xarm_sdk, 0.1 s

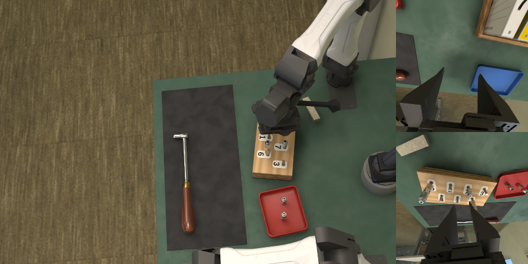R 236 -106 114, 27 5 -96, -19 98 0, 30. L 396 297 104, 1 1 -100, 3 100 1, 75. Camera 363 602 1553, 6 -45 -89, -99 6 -9
right.set_servo_cartesian([236.1, -106.3, 113.9, 179.9, 16.1, -169.2])
right.set_gripper_position(339)
left.set_servo_cartesian([395.8, 297.3, 104.4, 179.5, 0.7, 178.5])
left.set_gripper_position(850)

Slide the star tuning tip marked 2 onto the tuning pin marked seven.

right.set_servo_cartesian([236.6, -126.2, 145.1, 179.8, 16.2, -169.3])
left.set_servo_cartesian([395.8, 297.2, 104.5, 179.5, 0.7, 178.5])
